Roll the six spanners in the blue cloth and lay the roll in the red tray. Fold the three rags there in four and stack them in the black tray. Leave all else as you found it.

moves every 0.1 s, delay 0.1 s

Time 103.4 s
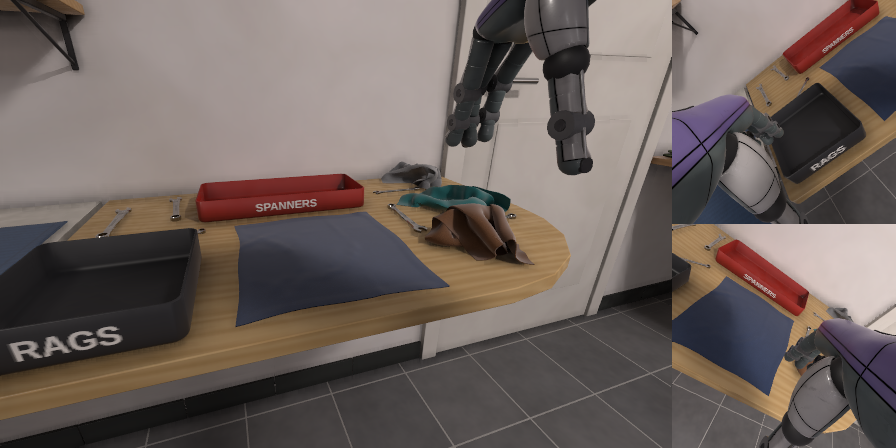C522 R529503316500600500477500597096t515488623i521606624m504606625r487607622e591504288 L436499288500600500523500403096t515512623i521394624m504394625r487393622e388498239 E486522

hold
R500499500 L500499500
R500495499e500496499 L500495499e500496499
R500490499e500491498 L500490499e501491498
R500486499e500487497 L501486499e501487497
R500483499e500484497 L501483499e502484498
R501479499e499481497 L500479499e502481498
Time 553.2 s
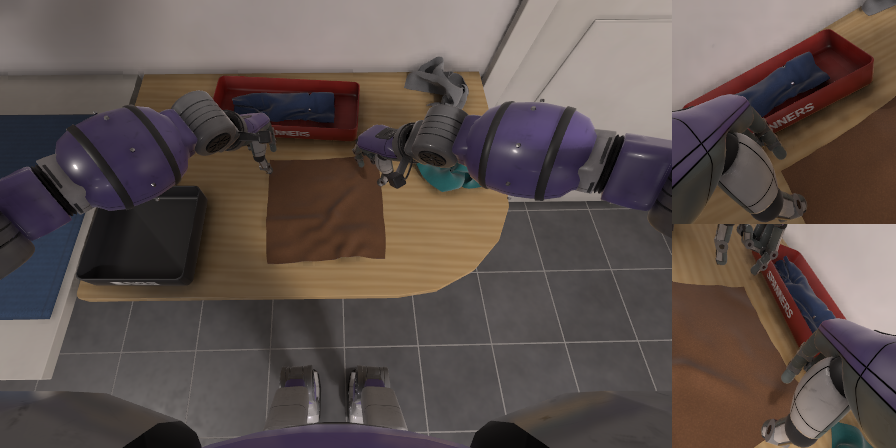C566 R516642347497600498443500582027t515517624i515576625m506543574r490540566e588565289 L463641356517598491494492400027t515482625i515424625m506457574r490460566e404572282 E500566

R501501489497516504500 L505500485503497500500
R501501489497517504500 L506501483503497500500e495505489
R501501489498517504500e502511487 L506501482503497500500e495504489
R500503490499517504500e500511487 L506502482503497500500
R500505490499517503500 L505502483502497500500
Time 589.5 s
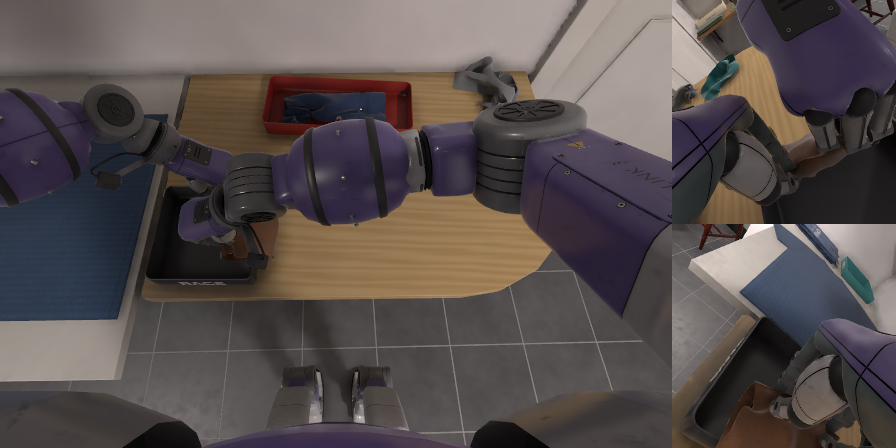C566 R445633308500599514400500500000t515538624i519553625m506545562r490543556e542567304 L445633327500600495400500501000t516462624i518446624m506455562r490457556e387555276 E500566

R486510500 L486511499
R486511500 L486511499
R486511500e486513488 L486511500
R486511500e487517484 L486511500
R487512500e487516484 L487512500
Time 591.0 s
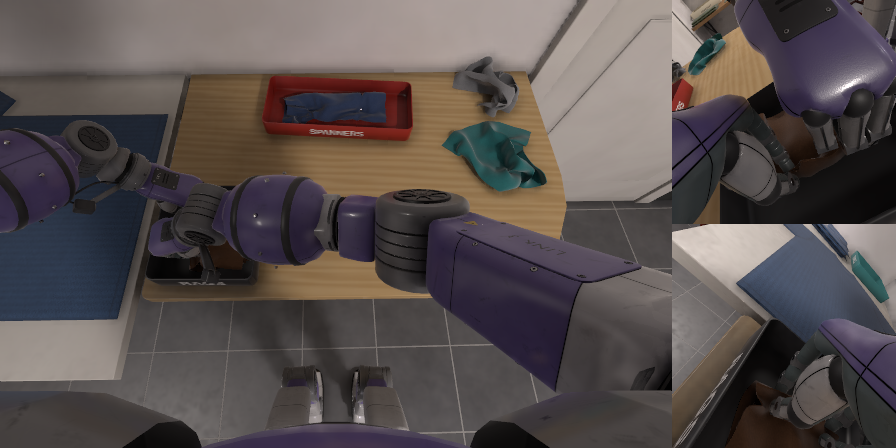C566 R426651308500599514400500500000t515538624i519554625m506545562r490543556e518579287 L426651327500600495400500501000t516462624i518446624m506455562r490457556e391562274 E500566

R499502500
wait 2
Rt502516494 L499501500i501514495
R500500501t501508497i499494497m500499503r500499502 L499500500t500492497i499507497m500501503r500501502
R499499501t500493500i497509500m500498507r500497506 L498499500t499506500i498493500m500502507r500501505
Rt501482501i497519501m500500508r500499507 L498499500t499515501i497484501m500501507r500503507
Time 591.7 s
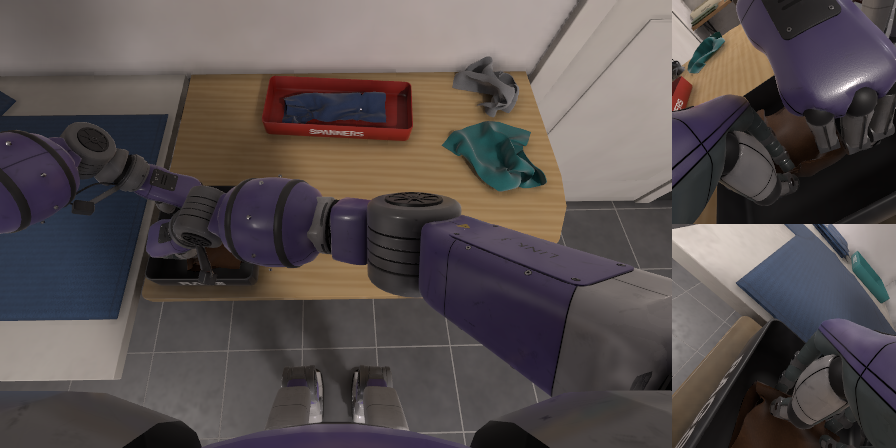C566 R425651308500599514400500500000t514538624i517555625m506544564r490542557e517579287 L425651327500600494400500501000t515462624i517445624m506456564r490458557e391562274 E500566

R499499500t501480501i498520501m500500505r500499508 L499498500t500516501i498483501r500502507
R499498500t500487500i499512500r500499505 L499498500m500500502r500501505
R499496500m500500502 L499497500t500504500i500497500m500500502r500500503
R499494500t500499500m500500504 L499495500m500500502
R499489500 L499489500m500500502
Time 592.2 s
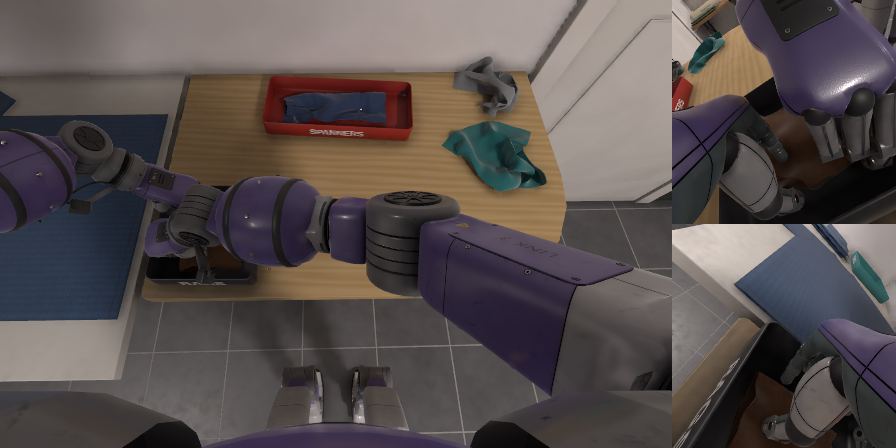C566 R424650308500599514400500500025t515519624i515575625m506544572r490540566e517578287 L424650327500600495400500501021t515478624i515428625m506457571r490460566e390561274 E500566

R500483499 L500483501m500500502
R502475499500501500500 L500475502500499500500m500500502e489483497
R504471499 L501469502
R510470499498503500500 L503468504499497500500
R519474499497506499500 L506471506497495500500
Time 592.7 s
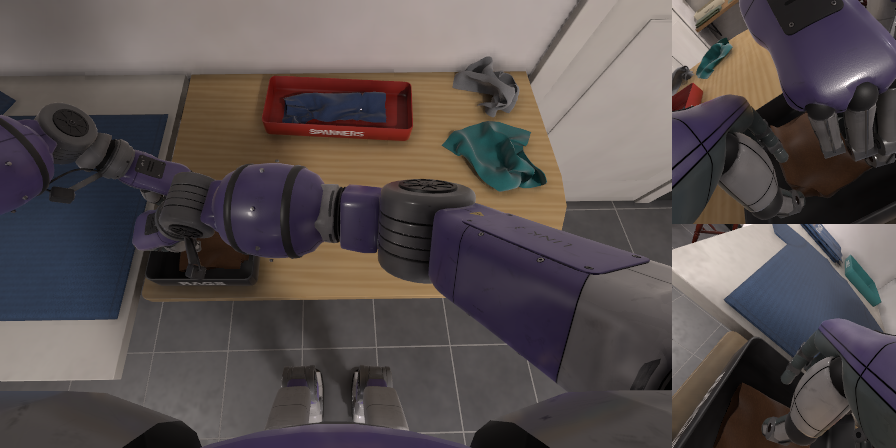C566 R426637308500599513400499502025t515519625i515575625m507544575r490540566e523577291 L425637328500600494400499498020t515478625i515429625m506457574r490460566e385554272 E500566

R528477500497507499500 L510472509497494500500
R534480500497507500500 L513474509497494499500
R535486500497508500500 L513481508497494499500
R534491501497508500500 L512486507497494499500
R533493502497509500500e532502500 L512490505497493499500
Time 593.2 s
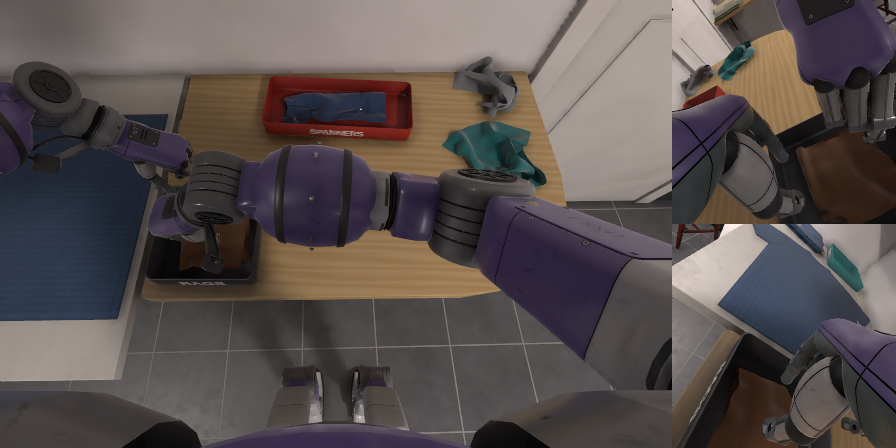C566 R441628307501600509401500515025t515519625i515575625m507544575r490540566e541579293 L430625332501599490401500488020t515478625i515429625m506457574r490460566e384550274 E500566

R534495504498510500500e532502499 L511492504497492499500
R535495506498511500500 L511493504497492499500
R535497507498510500500 L511494504497492499500
R535496508498510500500 L511494503496492499500
R535497509497510501500 L511496502496492499500
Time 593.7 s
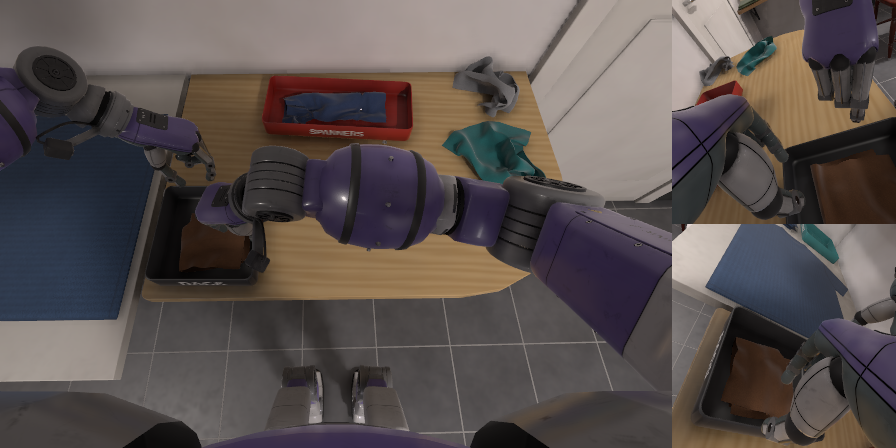C566 R461625310501600505406500534025t515519625i515575625m507544575r490540566e558580291 L437621334505598483404500473020t515478625i515429625m506457574r490460566e384550275 E500566

R536498510497511501500 L511496502497492499500
R535499511498511500500 L511496502497492499500
R534499511498510500500 L510496501497492499500
R534500511498510500500 L510497501497492498500e500497502
R533500512499511500500 L510497500496492498500
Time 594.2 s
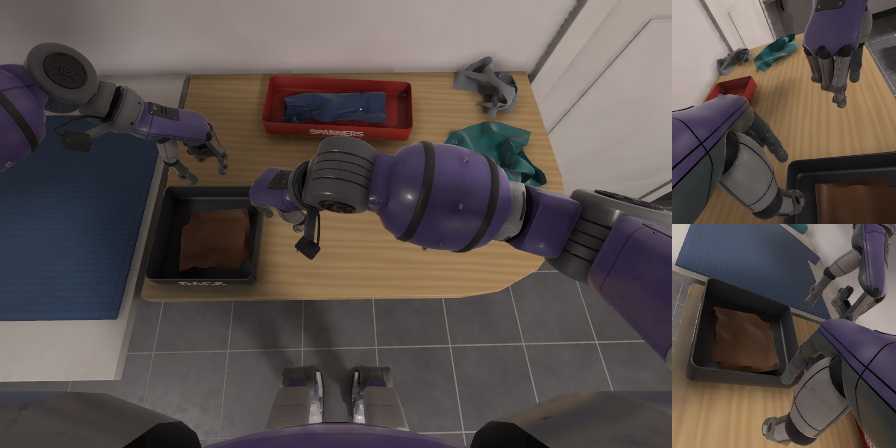C566 R478624315500600500414500550025t515519625i515575625m506544575r490540566e574579286 L442619334509597479408500460020t515478625i515429625m506457574r490460566e384549275 E500566

R533500512500511500500 L510497500495492497500
R533500512500511500500e524493490 L510498499495492497500
R534500513500512500500e523492491 L509498500495492496500
R533500514500512500500 L509498499495492496500
R533501514500511500500 L510498499495491497500
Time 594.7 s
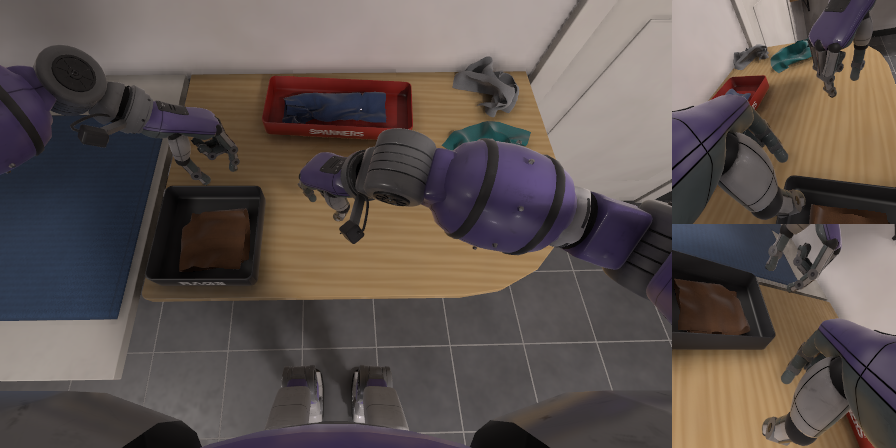C566 R496624321500600500426500567025t515519625i515575625m507544575r490540566e586576280 L448618334518594472415501447020t515478625i515429625m506457574r490460566e385550276 E500566

R533500516500511500500 L510498499495491497500
R532500516500512500500 L509499499495492496500
R532500517500512499500 L509499498496492496500
R530500516500511499500 L509499498496492497500
R525500514500509500500 L507500498496493498500
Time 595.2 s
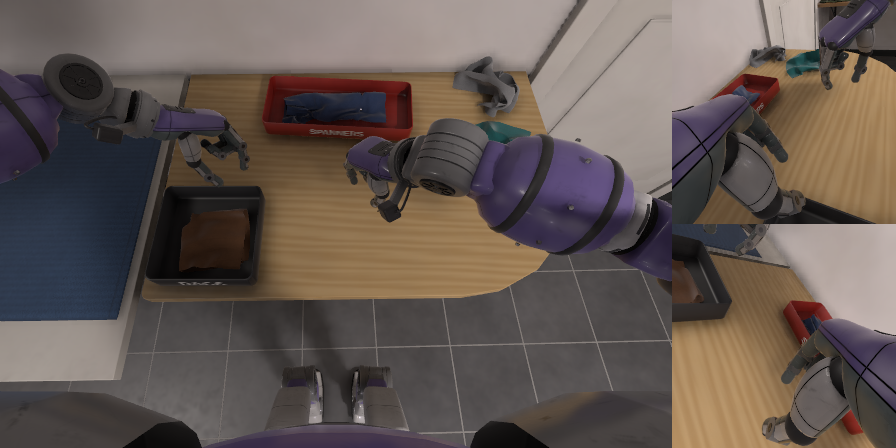C566 R513624330500600500442500581025t515519625i515575625m507544575r490540566e595572275 L453616333528590468424500435020t515478625i515429625m506457574r490460566e384550275 E500566

R519501511500506500500 L506500498497495498500
R509500506500503500500
hold
hold
hold
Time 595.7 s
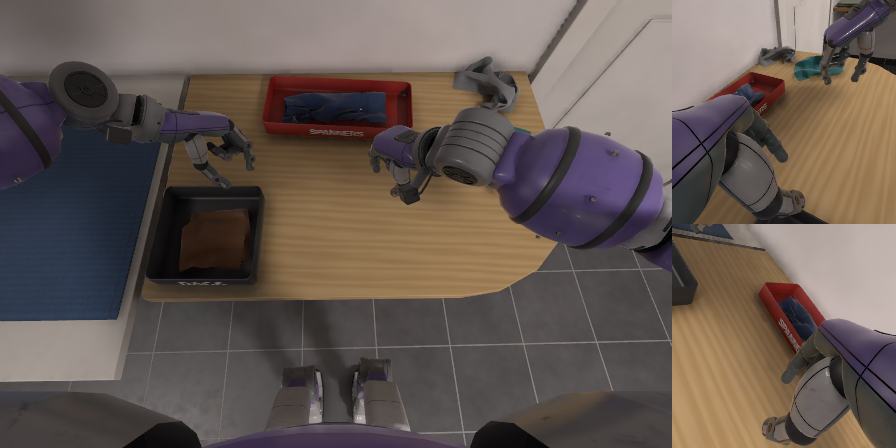C566 R520624333500600500448500586025t515519625i515575625m507544575r490540566e597571274 L455616333532589467428500430020t515478625i515429625m506457574r490460566e384550274 E500566

B500498500
B501493500
B502488500
B503483500
B503478499
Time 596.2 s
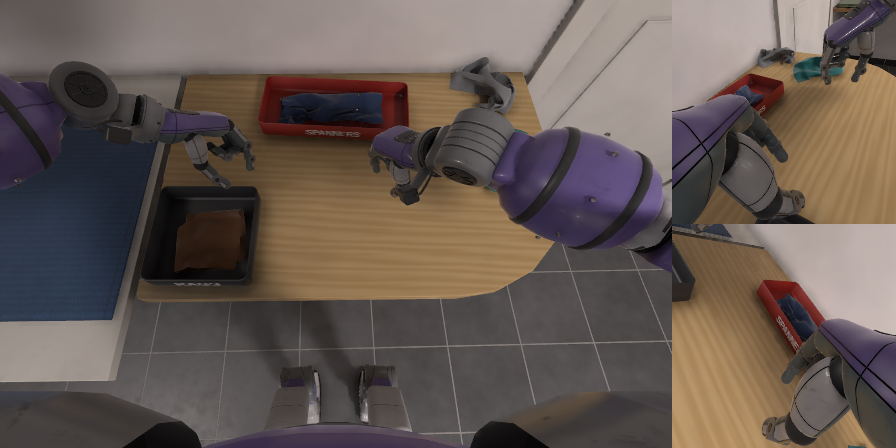C566 R520624333500600500448500586025t515519625i515575625m507544575r490540566e596571274 L455616333532589467428500430020t515478625i515429625m506457574r490460566e383550274 E500566

B503474499
B504470499
B505468500
B505465500
B505463500
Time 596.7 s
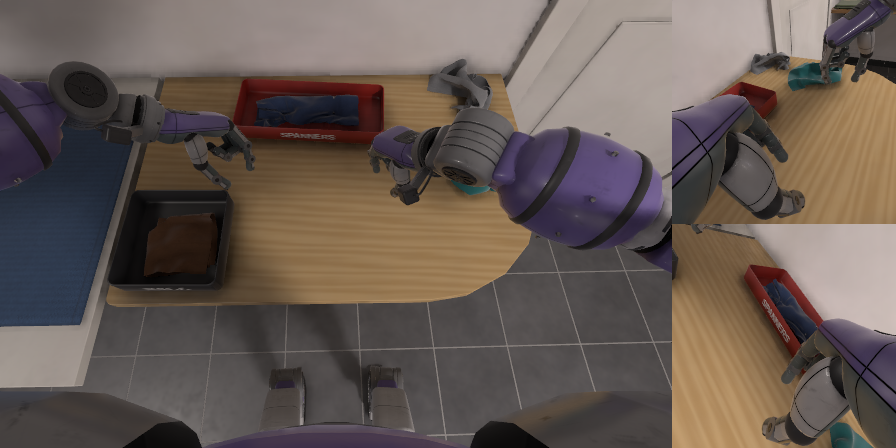C566 R520624333500600500448500586025t515519625i515575625m507544575r490540566e597571274 L455616332532589466428500430020t515478625i515429625m506457574r490460566e384550274 E500566

B505463499
B505462499
R500500500 B505462499
B505462500
B505465500
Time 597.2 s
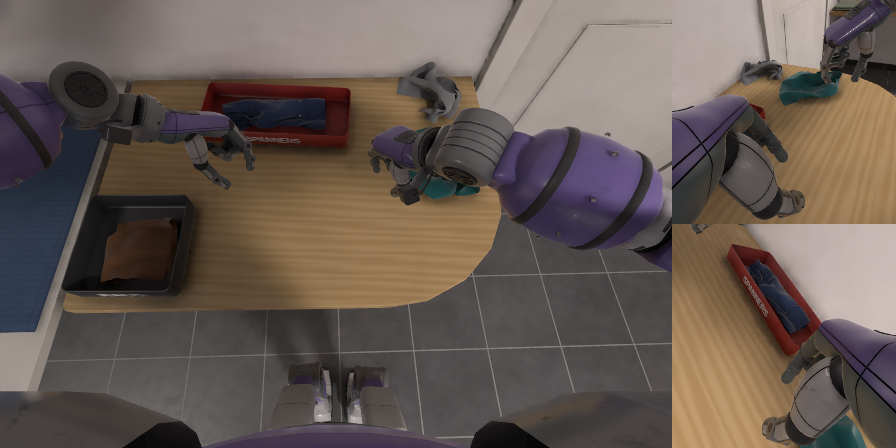C566 R520624333500600500448500586025t515519625i515575625m507544575r490540566e597571274 L455616332532589466428500430020t515478625i515429625m506457574r490460566e384550274 E500566

B505467499
B504470499
B504473499
B503477500
B503481500
